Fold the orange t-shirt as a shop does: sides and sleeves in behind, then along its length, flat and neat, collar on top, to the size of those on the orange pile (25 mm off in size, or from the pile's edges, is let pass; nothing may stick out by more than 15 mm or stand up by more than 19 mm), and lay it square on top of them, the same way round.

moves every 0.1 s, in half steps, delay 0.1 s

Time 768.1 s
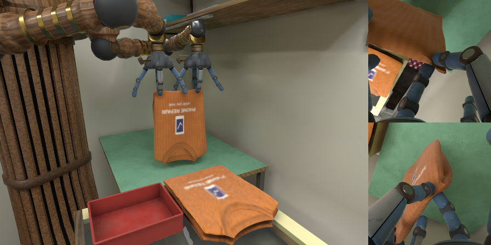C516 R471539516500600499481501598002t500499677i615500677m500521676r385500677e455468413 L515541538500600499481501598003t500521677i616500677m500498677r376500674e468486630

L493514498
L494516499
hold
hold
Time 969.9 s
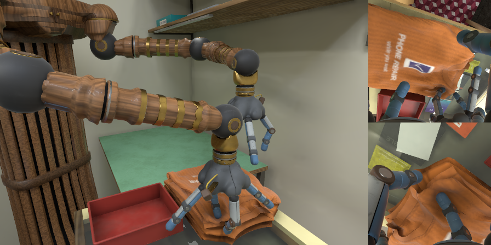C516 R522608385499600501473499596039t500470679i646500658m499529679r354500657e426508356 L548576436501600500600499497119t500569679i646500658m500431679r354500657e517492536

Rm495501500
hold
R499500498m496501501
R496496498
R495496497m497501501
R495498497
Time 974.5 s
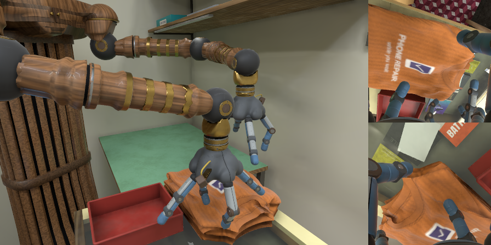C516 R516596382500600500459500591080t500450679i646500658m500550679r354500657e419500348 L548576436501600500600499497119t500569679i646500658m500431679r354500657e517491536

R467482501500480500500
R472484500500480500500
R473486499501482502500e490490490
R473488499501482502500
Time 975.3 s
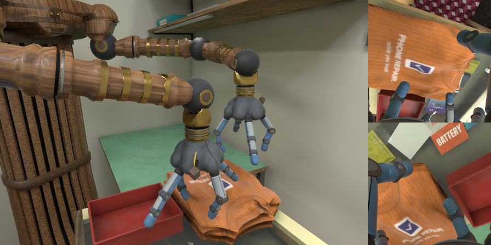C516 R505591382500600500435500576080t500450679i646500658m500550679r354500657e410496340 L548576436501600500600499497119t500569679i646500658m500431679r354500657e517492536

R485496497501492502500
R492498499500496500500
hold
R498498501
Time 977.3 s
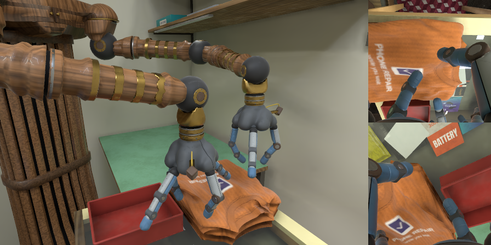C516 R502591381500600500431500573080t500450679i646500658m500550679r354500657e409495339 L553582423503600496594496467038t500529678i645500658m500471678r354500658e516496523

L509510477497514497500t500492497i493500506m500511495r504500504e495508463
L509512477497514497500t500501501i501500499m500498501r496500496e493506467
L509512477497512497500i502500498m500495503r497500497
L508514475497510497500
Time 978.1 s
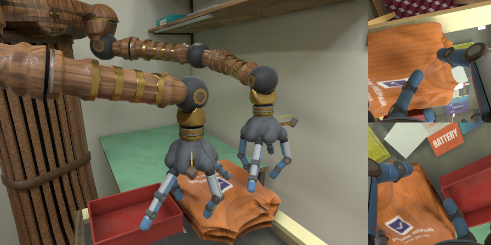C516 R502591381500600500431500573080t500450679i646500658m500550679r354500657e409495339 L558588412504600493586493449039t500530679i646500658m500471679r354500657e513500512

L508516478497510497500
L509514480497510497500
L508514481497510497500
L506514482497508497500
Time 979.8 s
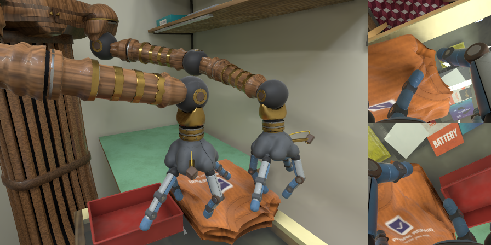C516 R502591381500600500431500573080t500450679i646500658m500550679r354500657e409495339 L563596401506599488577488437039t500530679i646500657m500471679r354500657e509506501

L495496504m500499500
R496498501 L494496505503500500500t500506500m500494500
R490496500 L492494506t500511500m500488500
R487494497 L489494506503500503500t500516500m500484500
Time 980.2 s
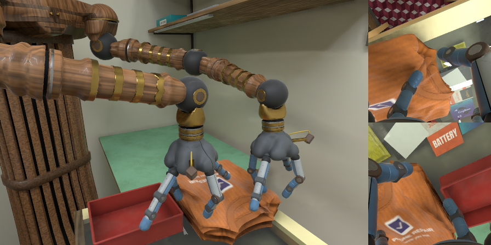C516 R501590381500600500431500573080t500450679i646500658m500550679r354500657e408495339 L563596402506599489577489437050t500535679i646500657m500466679r354500657e510505501

R487494497 L489494506503500503500t500517500m500482500
R486496499 L489494506503500503500t500517500m500481500
R484496500 L488494507503500503500t500517500m500481500
R486494499 L488494507505500503500t500517500m500482500
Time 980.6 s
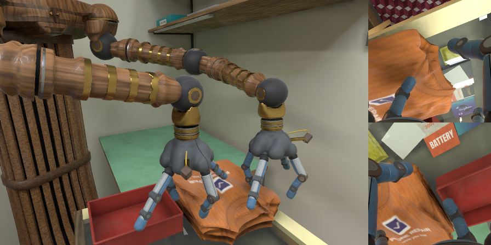C516 R499590380500600500431500573080t500450679i646500658m500550679r354500657e406495337 L561595403503600491577492437094t500557679i646500657m500443679r354500657e510505501

R486494499 L488494507505502503500t500517500m500482500e492494475
R485494497 L488494507504502505500t500517500m500482500
R483494498 L488494507503500503500t500518500m500481500
R483494498e495496497 L488496507503500503500t500516500m500483500
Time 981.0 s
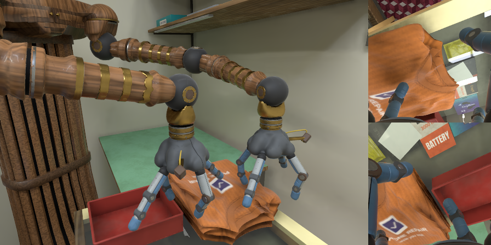C516 R496589379500600500431500573080t500450679i646500658m500550679r354500657e403494336 L558594404500600494577496436139t500580679i646500657m500421679r354500657e510503500

R483494498e495494497 L488496507505500503500
R485494497 L488494507507500505500
R485494497 L487494506504500505500
R485494497 L487496506504500505500
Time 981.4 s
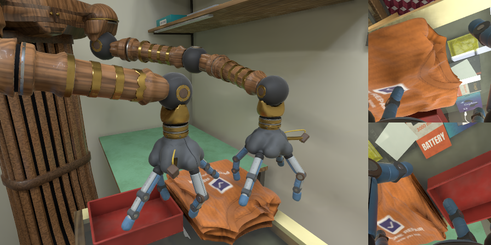C516 R492588378500600500431500573080t500450679i646500658m500550679r354500657e401493334 L556594405497600498577501436160t500590679i646500657m500410679r354500657e509503498

R486494499 L486496509505500503500
R487494500 L488496507505500503500
R487494500 L489496509504500505500
R489496499 L488496507504500505500
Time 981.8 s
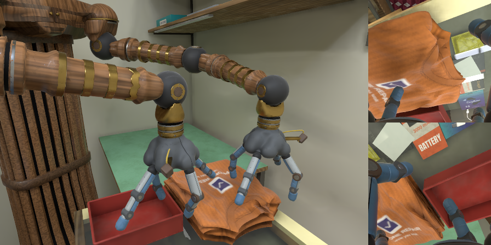C516 R490587377500600500431500573080t500450679i646500658m500550679r354500657e398492333 L554593406494600501577505436160t500590679i646500657m500410679r354500657e509503497

R490496500 L488496507505500503500
L488496507507500505500
L488498507505500506500
L488498507504500505500
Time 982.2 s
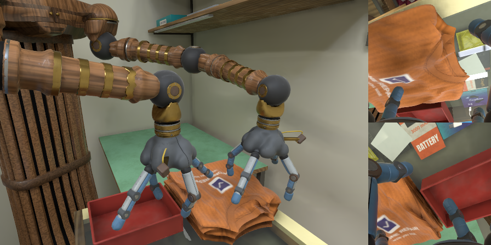C516 R489587377500600500431500573080t500450679i646500658m500550679r354500657e397492332 L551593407491599505577511437160t500590679i646500657m500410679r354500657e508503495

L488498507505500503500
L488498507505500503500
L488498507505500503500
L489498506504500505500
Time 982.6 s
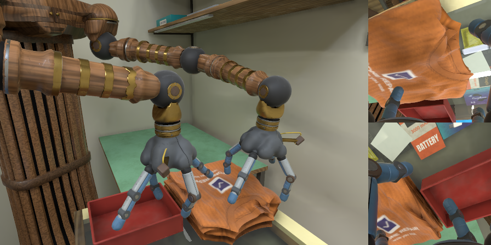C516 R489587377500600500431500573080t500450679i646500658m500550679r354500657e397492332 L549593409488599509576515437160t500590679i646500657m500410679r354500657e507503493

L489498506504500505500
L491498508505500503500
L491498508505500503500
L491498508504500505500
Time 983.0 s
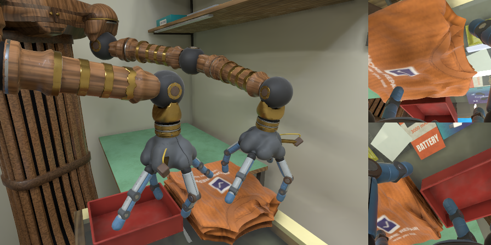C516 R489587377500600500431500573080t500450679i646500658m500550679r354500657e397492332 L547593410484598513576520438160t500590679i646500657m500410679r354500657e506504490

L489498506503500503500
L489500506
L491504508
L494506508
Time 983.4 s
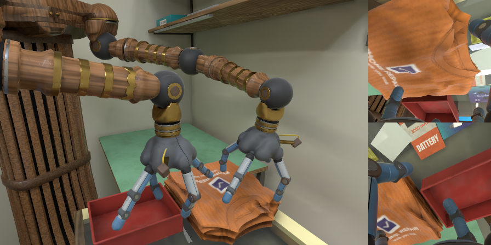C516 R489587377500600500431500573080t500450679i646500658m500550679r354500657e397492332 L546594410484598513575521438160t500590679i646500657m500410679r354500657e506504491

L492508506
L494508505
L494508505
L494508505
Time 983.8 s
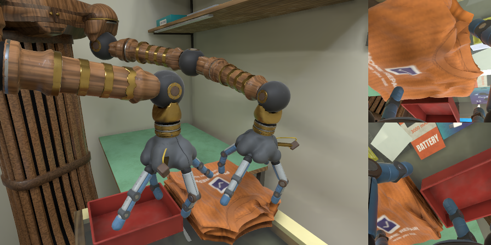C516 R489587377500600500431500573080t500450679i646500658m500550679r354500657e397492332 L545596411483598514575521438160t500590679i646500657m500410679r354500657e506505491

L494508505
L494506505
L494506505
hold
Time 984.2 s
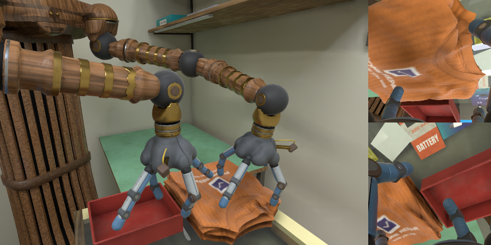C516 R489587377500600500431500573080t500450679i646500658m500550679r354500657e397492332 L544598411484598513576521438160t500590679i646500657m500410679r354500657e506507492

hold
hold
L495502507
L492508509
L490512510e496506493
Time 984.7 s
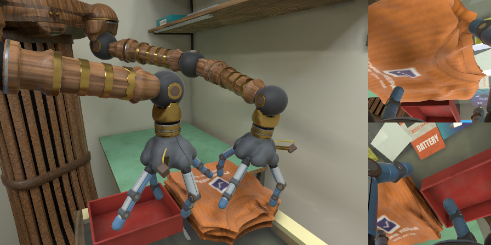C516 R489587377500600500431500573080t500450679i646500658m500550679r354500657e397492332 L544599412483598514575521438160t500590679i646500657m500410679r354500657e506507493

L489514509e497506490
L491514508
L492514509
R498498501 L492512509
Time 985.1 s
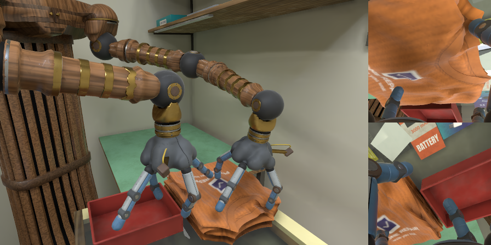C516 R489587377500600500431500573080t500450679i646500658m500550679r354500657e397492332 L542602413484598514575521438160t500590679i646500657m500410679r354500657e507508495

L494510508
hold
hold
L497500503
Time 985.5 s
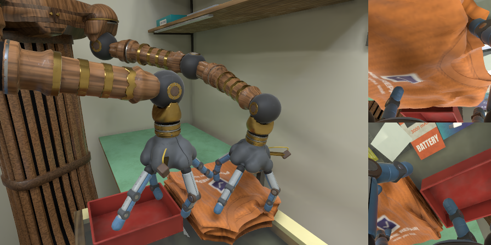C516 R489587377500600500431500573080t500450679i646500658m500550679r354500657e397492332 L541604413484598513576521438160t500590679i646500657m500410679r354500657e507509496

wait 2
L500500503t500499499
L503502500
L504502499
L504502499
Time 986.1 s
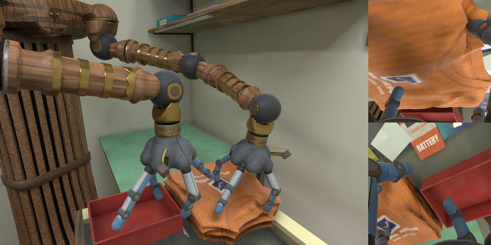C516 R489587377500600500431500573080t500450679i646500658m500550679r354500657e397492332 L542604413484598513575521438158t500588678i646500657m500410679r354500657e506509495

L506502498t500502500
L506504498
L506504498t500505501
L506506498
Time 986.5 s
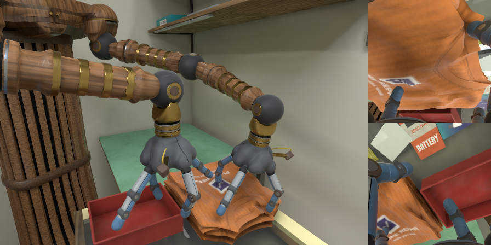C516 R489587377500600500431500573080t500450679i646500658m500550679r354500657e397492332 L543604412484598513576521438155t500585678i646500657m500410679r354500657e505510492

L506508498t500508500
L504510499
L504510499t500512499
L504510499t500514499
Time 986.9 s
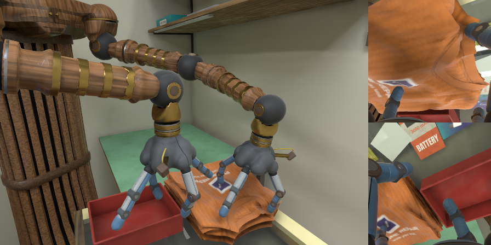C516 R488587377500600500431500573080t500450679i646500658m500550679r354500657e397492332 L545605411485598512576519438153t500583679i646500657m500410679r354500657e504510490

L501510502t500515499
Lt500516499
Lt500516498
Lt500516498
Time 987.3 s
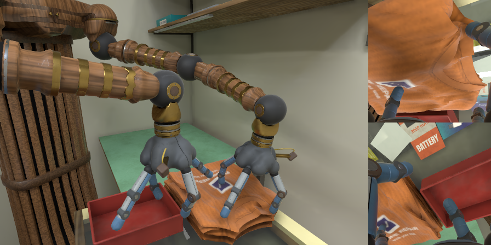C516 R489587377500600500431500573080t500450679i646500658m500550679r354500657e397492332 L545605410486598511576518438156t500586680i646500657m500410679r354500657e504510490

Lt500515498
Lt500510498
Lt500502500
Lt500497501
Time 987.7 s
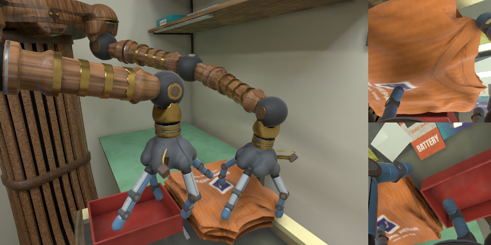C516 R489587377500600500431499573080t500450679i646500658m500550679r354500657e397492332 L546606410485598512576520438172t500602677i646500657m500410679r354500657e504511489

Lt500493501m500502500
Lt500484503i497500503m500510501r503500503
L495498504t500477503i493500506m500519501r507500506
L500492503t500475502i492500506m500524500r507500506
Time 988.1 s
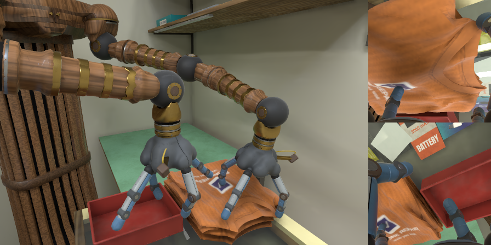C516 R489587377500600500431500573080t500450679i646500658m500550679r354500657e397492332 L546606410484598513576520438159t500595679i645500659m500416680r355500659e503510488

L501484502t500484500i492500506m500515499r508500506
L501478502t500491499i492500506m500506499r508500506
L501474502t500495499i492500505m500502499r508500506
L503472503497500497500t500503500i510500492m500489500r490500492
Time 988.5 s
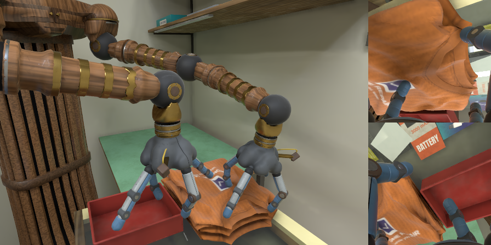C516 R489587377500600500431500573080t500450679i646500658m500550679r354500657e397492332 L546603410484598513576521438121t500574679i634500667m500433679r365500667e503509487

L502472506496500495500t500510500m500483500
L504476507496500495500t500515500m500480500r490500492
Lt500512500m500486500r496500496
L498496504
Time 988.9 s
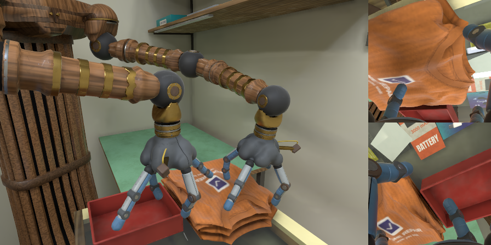C516 R489587377500600500431500573080t500450679i646500658m500550679r354500657e397492332 L548598410487598511576517437150t500585679i645500658m500416679r355500659e506506492

hold
Lr496500496
hold
Lt500498500r497500497
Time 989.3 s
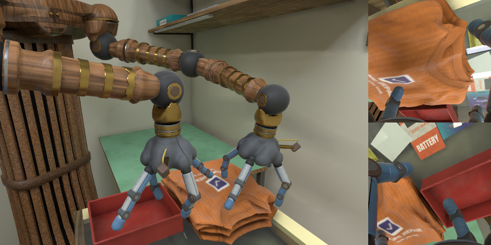C516 R489587377500600500431500573080t500450679i646500658m500550679r354500657e397492332 L547598410486598511576518437159t500589679i645500658m500411679r357500660e506506492

L498492504499500498500t500494500m500505500r497500497
L499484506t500495500m500509500
L501476507497500497500m500504500
L499472508496500495500t500499500m500504500
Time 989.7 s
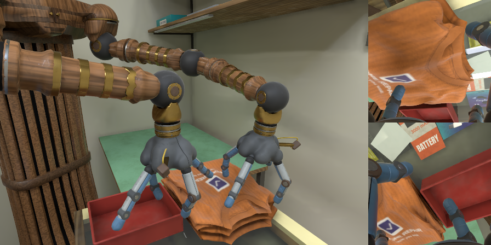C516 R489587377500600500431500573080t500450679i646500658m500550679r354500657e397492332 L548595410488599510576516437147t500584679i645500658m500417679r358500661e507505495

L500472510496498495500t500499500m500503500
L502472512496494495500t500498500
L503472513496492495500t500496500
L503472516496490495500t500498500m500504500
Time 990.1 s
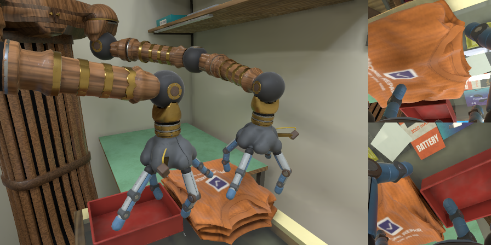C516 R489587377500600500431500573080t500450679i646500658m500550679r354500657e397492332 L549589412492599507579511440143t500582679i645500658m500420679r358500661e510502502

L502472522496488495500t500493500i495500504m500512500r499500499
L502472524496488495500t500501500i501500500m500501500r496500496e510486531
L502474524496488495500t500500499m500496500e508486532
L503476526496490495500t500502500r495500496e509488526
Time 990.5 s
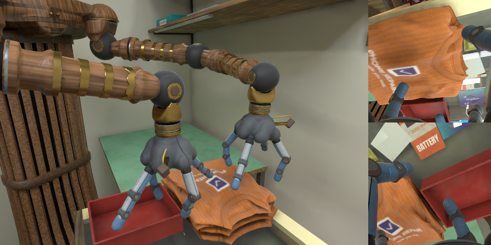C516 R489587377500600500431500573080t500450679i646500658m500550679r354500657e397492332 L550584416496600504585506447137t500580679i645500658m500424679r359500662e513498511

L503478526496490495500
L503480526496490495500r495500496
L502484527497492497500r498500498
L500486526497492497500
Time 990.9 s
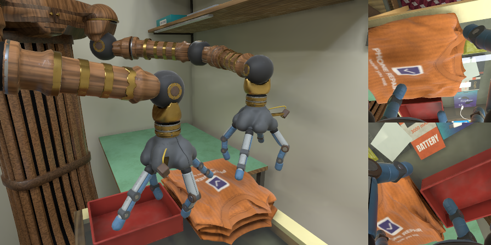C516 R489587377500600500431500573080t500450679i646500658m500550679r354500657e397492332 L551580422499600501588501453140t500580679i646500657m500420679r354500658e515496519

L501490520r499500499
L499494508
L498496501500500500500
L497498500
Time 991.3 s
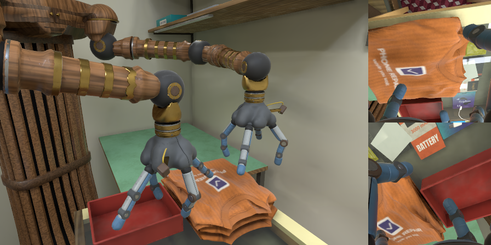C516 R489587377500600500431500573080t500450679i646500658m500550679r354500657e397492332 L551579424500600500589500455140t500580679i646500657m500420679r356500659e516496522

hold
R496496508500502500500t500494500m500505500
R492496519500504500500t500489500m500511500
R492494528500506500500t500485500m500516500
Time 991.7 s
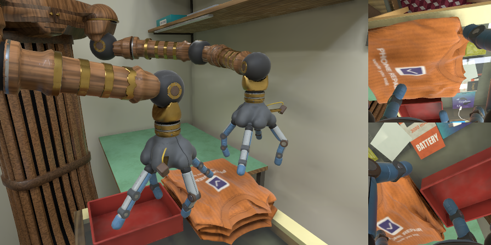C516 R488586379500600500432500574090t500445679i646500658m500554679r354500657e397492332 L551579424500600500589500455140t500580679i646500657m500420679r356500659e516496522

R493494532500508500500t500483500m500518500
R492494535500508500500t500485500m500515500
R491496539500508500500
R490494542500510500500
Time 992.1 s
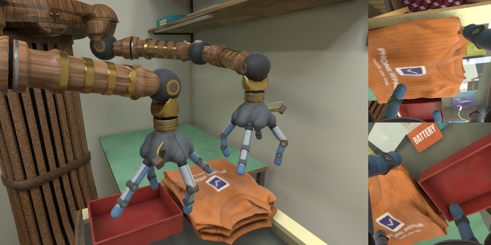C516 R487586386500600500437500578127t500426679i646500658m500573679r354500657e399492333 L551579424500600500589500455140t500580679i646500657m500420679r356500659e516496522

R492494540500510500500e519498510
R492494540500510500500
R493494542500510500500
R494496543500510500500
